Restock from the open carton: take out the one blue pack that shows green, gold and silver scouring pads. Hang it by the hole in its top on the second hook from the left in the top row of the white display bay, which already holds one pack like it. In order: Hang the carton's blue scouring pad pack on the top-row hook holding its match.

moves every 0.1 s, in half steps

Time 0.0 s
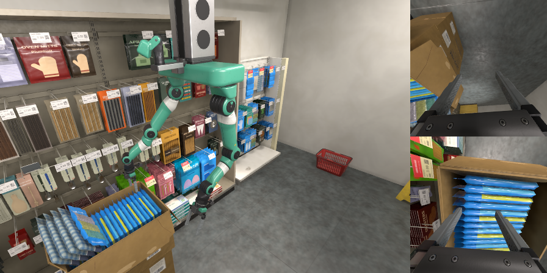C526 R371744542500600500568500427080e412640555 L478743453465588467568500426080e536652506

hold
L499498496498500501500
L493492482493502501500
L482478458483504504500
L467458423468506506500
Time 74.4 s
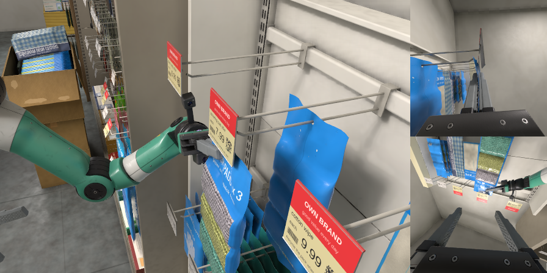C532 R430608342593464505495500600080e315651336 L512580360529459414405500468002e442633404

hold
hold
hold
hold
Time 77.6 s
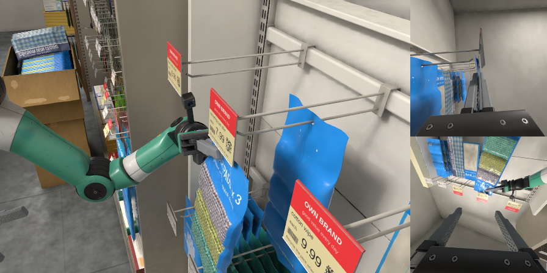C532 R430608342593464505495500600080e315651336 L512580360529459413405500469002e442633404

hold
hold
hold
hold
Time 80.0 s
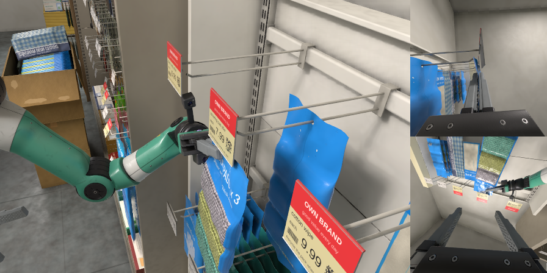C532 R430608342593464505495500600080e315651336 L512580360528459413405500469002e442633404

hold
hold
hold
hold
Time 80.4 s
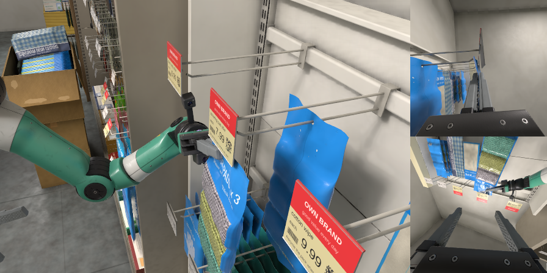C532 R430608342593464505495500600080e315651336 L512580360529459414405500469002e442633404

hold
hold
hold
hold
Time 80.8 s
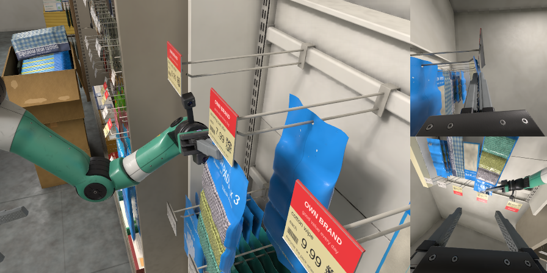C532 R430608342593464505495500600080e315651336 L512580360529459414405500469002e442633404

hold
hold
hold
hold
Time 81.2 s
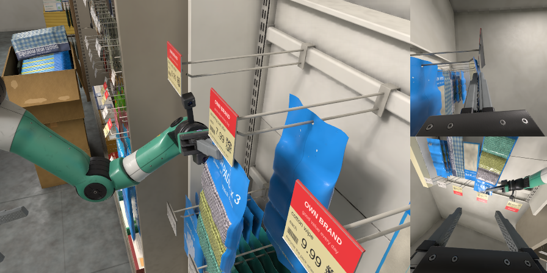C532 R430608342593464505495500600080e315651336 L512580360529459414405500469002e442633404

hold
hold
hold
hold
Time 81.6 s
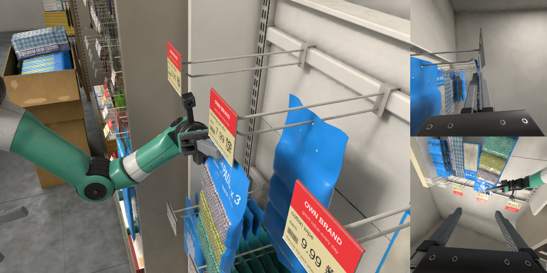C532 R430608342593464505495500600080e315651336 L512580360529459413405500469002e442633404

hold
hold
hold
hold
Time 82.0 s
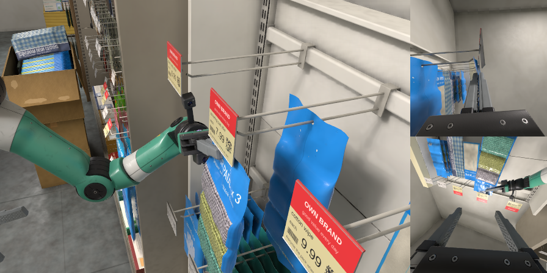C532 R430608342593464505495500600080e315651336 L512580360529459414405500469002e442633404

hold
hold
hold
hold
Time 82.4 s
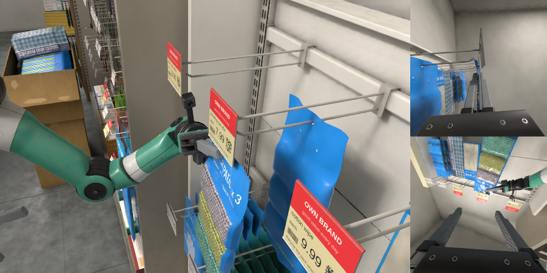C532 R430608342593464505495500600080e315651336 L512580360529459413405500469002e442633404

hold
hold
hold
hold
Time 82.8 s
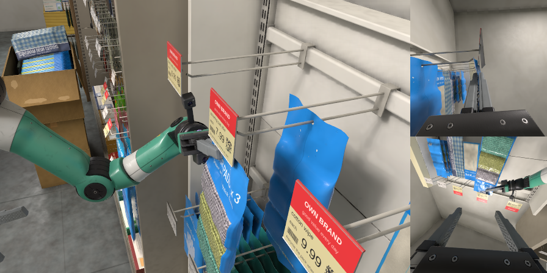C532 R430608342593464505495500600080e315651336 L512580360529459414405500469002e442633404

hold
hold
hold
hold
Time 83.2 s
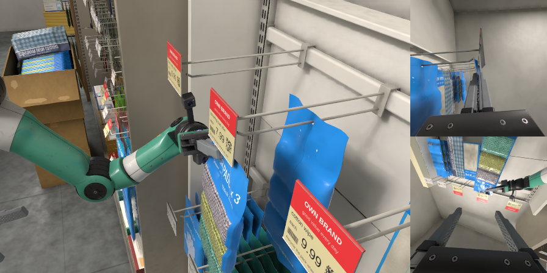C532 R430608342593464505495500600080e315651336 L512580360529459413405500469002e442633404

hold
hold
hold
hold
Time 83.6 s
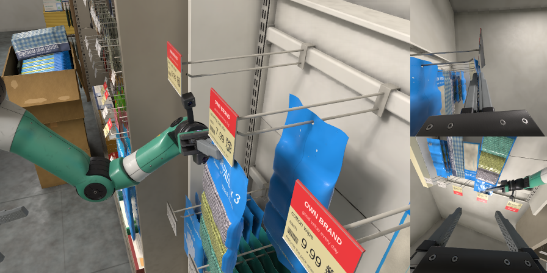C532 R430608342593464505495500600080e315651336 L512580360529459413405500469002e442633404

hold
L502486501497500501500
L502474501494500499500
L502464501492500498500
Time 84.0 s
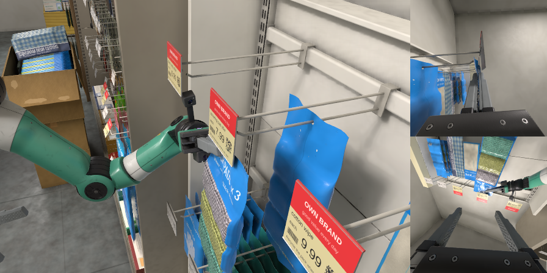C532 R430608343593464505495500600080e315651336 L512577360528457414405500469002e443633404

L500464500492500498500
L502468501
L502472501
L505480503
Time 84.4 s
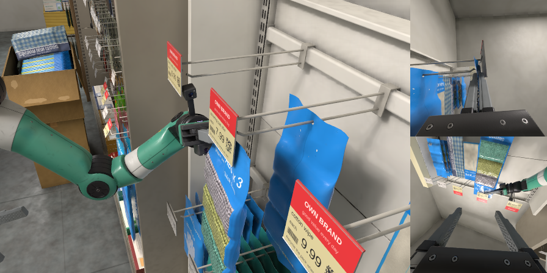C532 R430608342593464505495500600080e315651336 L512572360528455415405500469002e444631404

L508488502
L512496504
L513498505
L515502506
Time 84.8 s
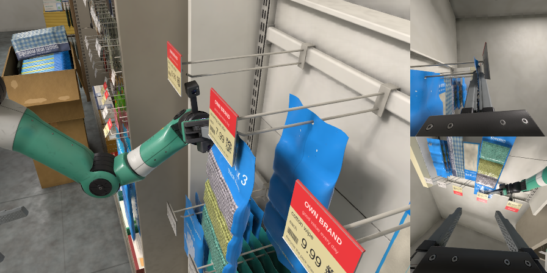C532 R430608342593464505495500600080e315651336 L514571360528455415405500469001e445630405

L515504506
L517508507
L519510508
L527510510
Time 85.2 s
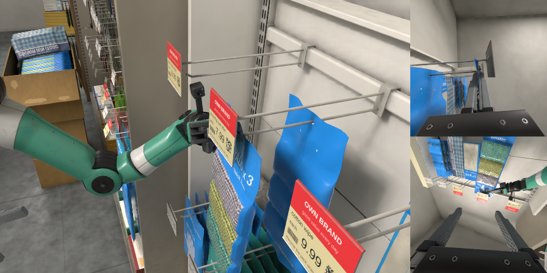C532 R430608342593464505495500600080e315651336 L517573362528455415405500469001e447629405

L534508514
L540506515
L542504516
L540502515
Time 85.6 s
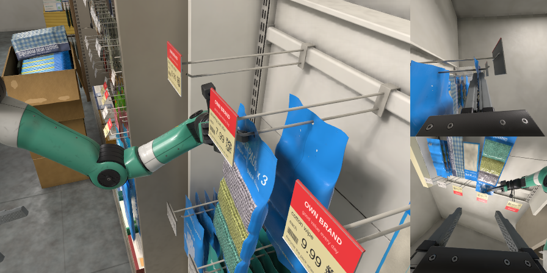C532 R430608343593464505495500600080e315651336 L523574364528455415405500469001e450625406

L534502514
L524502511
L517502507
hold
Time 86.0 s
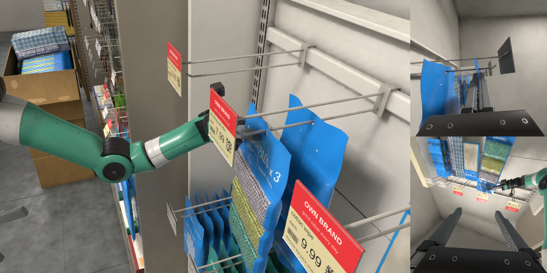C532 R430608343593464505495500600080e315651336 L527574366528455415405500469001e453621408

hold
L502500501
hold
hold
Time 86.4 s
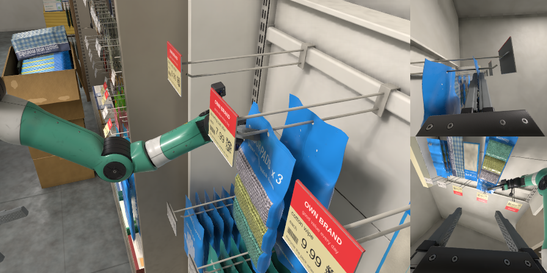C532 R430608343593464505495500600080e315651336 L527574366528455415405500469001e454620408

hold
hold
hold
hold
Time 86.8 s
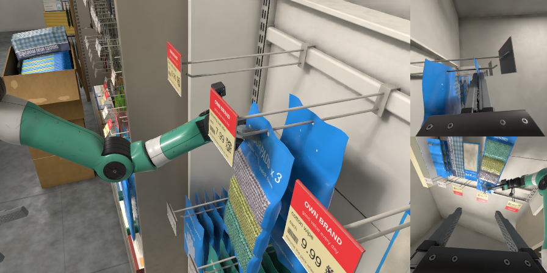C532 R430608342593464505495500600080e315651336 L527574366528455415405500469001e454620408

hold
hold
hold
hold
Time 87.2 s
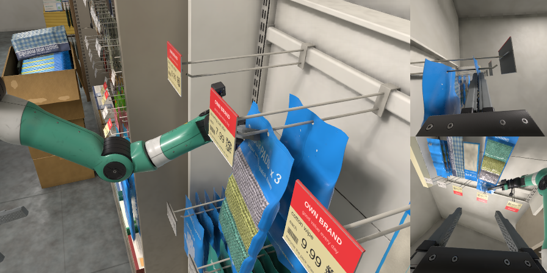C532 R430608342593464505495500600080e315651336 L527574366528455415405500469001e454620408

hold
L491500495
L481498492498500499500
L468498487
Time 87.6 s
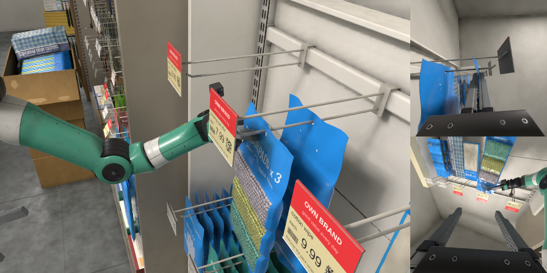C532 R430608342593464505495500600080e315651336 L525574365528454416405500469001e453621407

L458496484
L455496483
L455496483
L462494486
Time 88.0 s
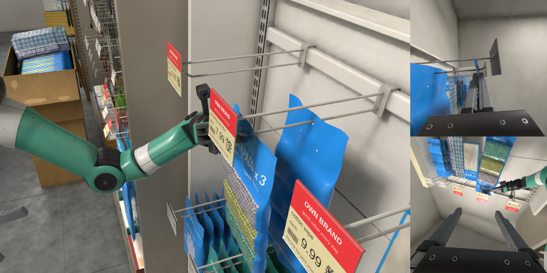C532 R430608342593464505495500600080e315651336 L519574362528454416405500468001e448627406

L470492488
L475488491
L478488490
L480490491
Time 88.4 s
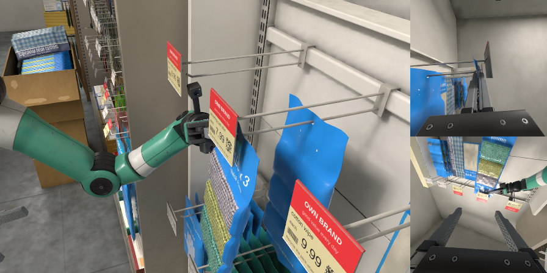C532 R430608342593464505495500600080e315651336 L515572361528454416405500468002e446630405

L481494492
L485498494
L488500496
L494510499
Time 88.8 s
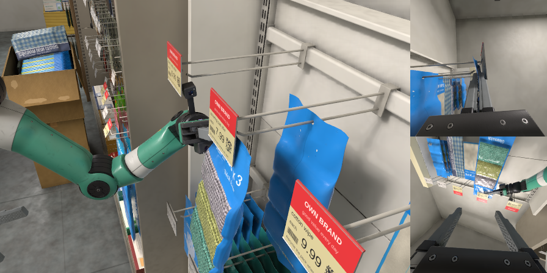C532 R430608342593464505495500600080e315651336 L512572360528454416405500469001e444631404

L496518498
L500526500
L500526500
L502522501
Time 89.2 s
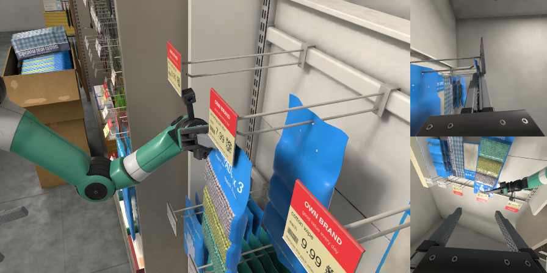C532 R430608342593464505495500600080e315651336 L512575360528454416405500469002e443633404

L502518501
hold
hold
hold
